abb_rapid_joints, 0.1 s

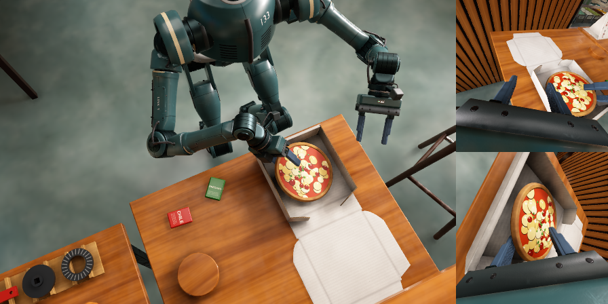R joints 57 28 -46 112 -123 84 -73, 504 -35 63, 44 48 -76, 53 54 65, 67. L joints 50 38 -20 111 -122 81 8, 566 193 156, 71 -44 -55, -52 -85 1, 60. Torso joints 248. Base. Camera 841 -332 1189, -36 12 -92, 39 92 -3
T_ROB_R: MoveAbsJ [57.0,27.8,-46.2,111.9,-123.0,84.2,-72.8], vmax, fine, tool0;
T_ROB_R: g_MoveTo 66.7;
T_ROB_L: MoveAbsJ [50.0,37.8,-19.6,110.8,-122.4,81.3,8.1], vmax, fine, tool0;
T_ROB_L: g_MoveTo 59.6;
Set_torso [248.4];
Set_base [0.0,0.0,0.0];

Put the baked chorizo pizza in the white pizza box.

T_ROB_R: MoveAbsJ [59.5,26.1,-48.8,108.3,-121.3,89.0,-72.8], vmax, fine, tool0;
T_ROB_R: g_MoveTo 69.6;
